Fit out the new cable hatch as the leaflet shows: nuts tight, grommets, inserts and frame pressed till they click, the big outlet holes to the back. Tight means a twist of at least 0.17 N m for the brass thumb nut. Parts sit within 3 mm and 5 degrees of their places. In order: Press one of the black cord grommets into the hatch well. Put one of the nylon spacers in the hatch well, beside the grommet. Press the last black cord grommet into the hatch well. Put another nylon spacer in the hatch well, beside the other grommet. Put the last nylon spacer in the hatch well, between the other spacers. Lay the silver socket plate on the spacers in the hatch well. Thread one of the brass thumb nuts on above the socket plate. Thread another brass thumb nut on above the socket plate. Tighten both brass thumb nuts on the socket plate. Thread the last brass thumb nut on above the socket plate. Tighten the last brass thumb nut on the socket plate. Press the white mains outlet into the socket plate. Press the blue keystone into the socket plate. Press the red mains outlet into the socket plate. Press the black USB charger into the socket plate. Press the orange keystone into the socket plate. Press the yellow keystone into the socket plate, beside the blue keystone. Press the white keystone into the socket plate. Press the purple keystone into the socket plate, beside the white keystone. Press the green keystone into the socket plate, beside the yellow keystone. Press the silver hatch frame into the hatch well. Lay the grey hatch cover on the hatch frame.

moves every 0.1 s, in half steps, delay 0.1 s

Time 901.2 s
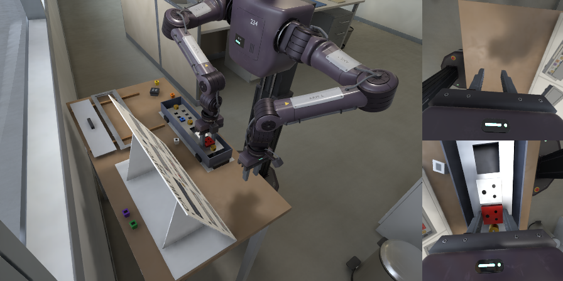C542 R512695455500600500583500555044e475592510 L550686403500600500416500445038e618588402

hold
hold
hold
R499498505
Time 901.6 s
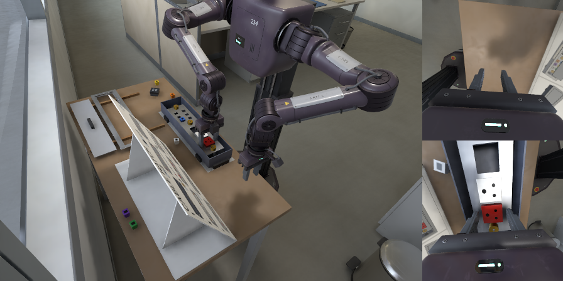C542 R512694455500600500583500555062e475592510 L550686403500600500416500445038e618587401

R494488513500502500500e495486503
R487476524500504500500
R472464543500508500500
R460462561500512500500
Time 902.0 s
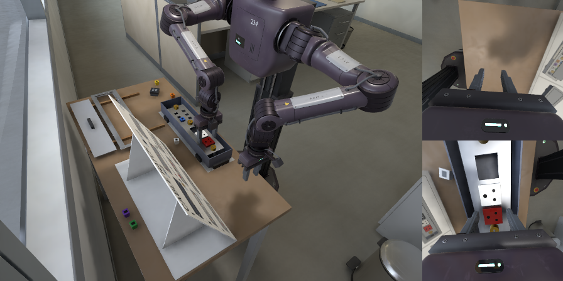C542 R510691458500600500585500553062e473589512 L550686403500600500416500445038e618588401

R445474582500514500500
R433490601500516500500
R426498610500520500500e446488605
R425498613500520500500e454484617
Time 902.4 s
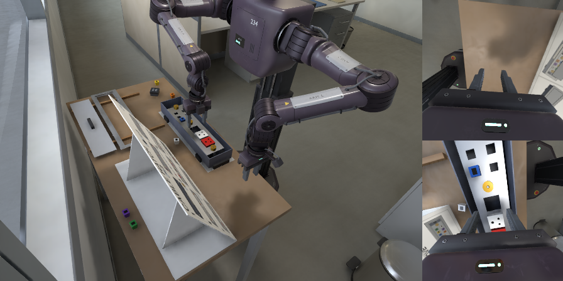C542 R494687480500600500591500541062e458584536 L550686403500600500416500445038e618588402

R424498614500520500500e466488621
R425500615502520499500e475488629
R425500615502520499500e489492633
R424500614500520500500e503494633
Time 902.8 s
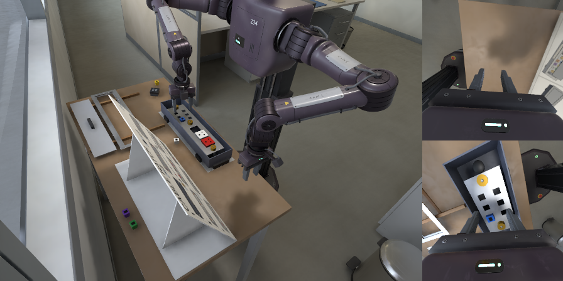C542 R479686502500600500596500528062e452582558 L550685403500600500416500445038e618588402

R424500614501520502500
R424498614501520502500e530518636
R422500615500520500500
R423502616502520499500
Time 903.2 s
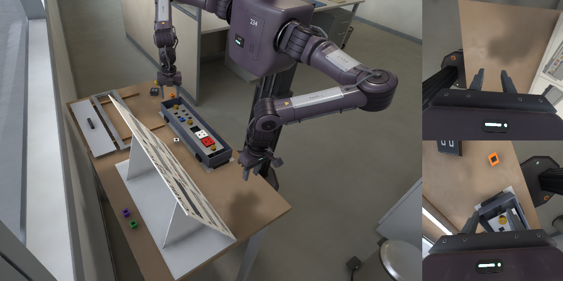C542 R462686527500600499599500513062e456583589 L550686403500600500416500445038e618588402

R427506612502520499500
R431514602500520500500
R440522587501516502500
R453528570501512502500
